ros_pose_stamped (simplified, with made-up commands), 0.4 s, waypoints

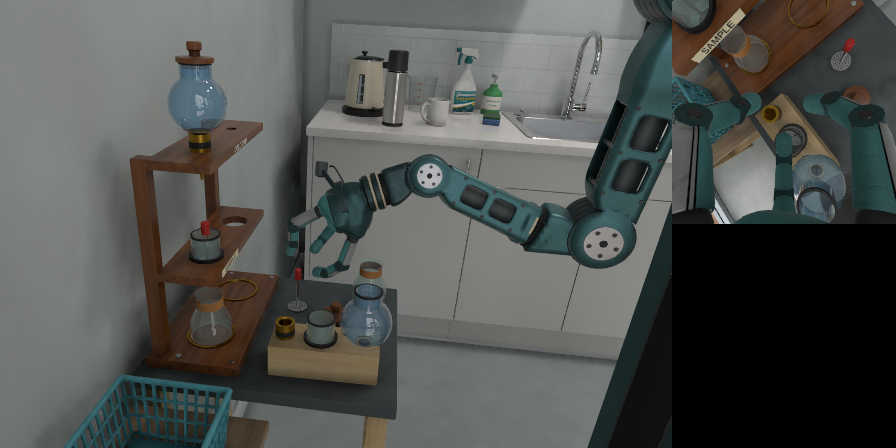R 539 -78 200, 52 -19 -83, -84 -30 -46, 47, tips 0 -34 153, 27 15 152, -27 15 152. Camera 493 678 588, 0 -92 -40, -100 -3 5
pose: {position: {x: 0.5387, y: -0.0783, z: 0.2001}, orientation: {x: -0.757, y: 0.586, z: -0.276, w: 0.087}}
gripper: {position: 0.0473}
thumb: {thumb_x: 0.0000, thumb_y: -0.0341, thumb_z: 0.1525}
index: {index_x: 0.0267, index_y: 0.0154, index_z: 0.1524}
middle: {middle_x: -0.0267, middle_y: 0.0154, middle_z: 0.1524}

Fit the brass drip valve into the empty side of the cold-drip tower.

pose: {position: {x: 0.5496, y: -0.0368, z: 0.1537}, orientation: {x: -0.736, y: 0.617, z: -0.227, w: 0.159}}
gripper: {position: 0.0466}
thumb: {thumb_x: 0.0000, thumb_y: -0.0319, thumb_z: 0.1528}
index: {index_x: 0.0271, index_y: 0.0162, index_z: 0.1530}
middle: {middle_x: -0.0271, middle_y: 0.0162, middle_z: 0.1530}
